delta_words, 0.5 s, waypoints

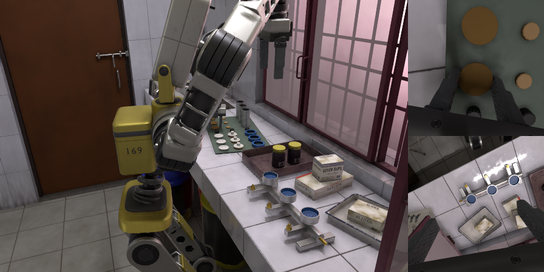R 162 182 832, 0 100 0, -12 0 99, 110. L 36 650 1634, 0 97 25, 100 1 -3, 45. Base. Camera 1506, -1 40 92, 100 4 0

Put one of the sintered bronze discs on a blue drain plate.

R right 0 L right 5 up 71 near 15 cw 1 tipright 1 close 5 B500500500
